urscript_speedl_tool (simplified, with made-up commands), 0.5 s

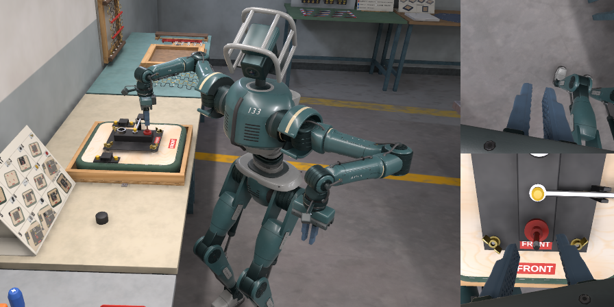R -332 849 1740, 0 100 0, -26 0 97, 45. L 265 844 987, 0 100 1, -78 -1 62, 14. Base. Camera 1030, 2 50 87, 100 -4 0

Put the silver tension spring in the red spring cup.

right: speedl(in_tool([0.016, 0.222, -0.057, 0.00, 0.00, 0.00]), a=5)
right: rq_move(159)
left: speedl(in_tool([0.000, 0.000, 0.000, 0.00, 0.00, 0.00]), a=5)
left: rq_move(222)
set_base([0.000, 0.000, 0.000])
